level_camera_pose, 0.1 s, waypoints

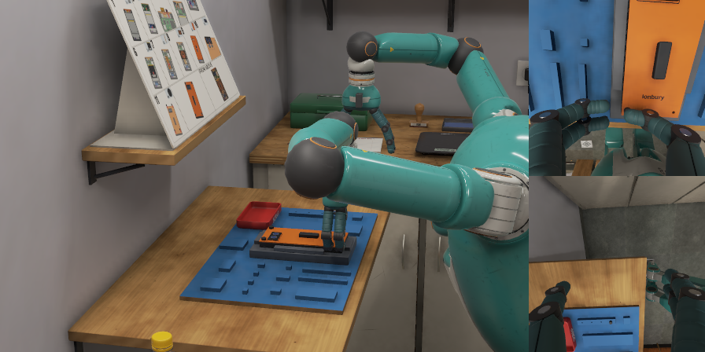R 217 572 2025, 0 100 1, 97 1 -24, 126, tips 0 -75 146, 12 74 147, -12 74 147. L 128 657 1598, -1 100 1, 24 -1 97, 17, tips 0 17 130, 12 -17 130, -12 -16 130. Base. Camera 1602, -1 30 95, 100 2 0
R554643756500600501597501476126t500500500i500500500m500500500 L532664649499600501524499597017t500500500i500500500m500500500 B500500500

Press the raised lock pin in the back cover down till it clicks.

L532662652500600499524501597012t500496497i500505498m500505498 B499500500
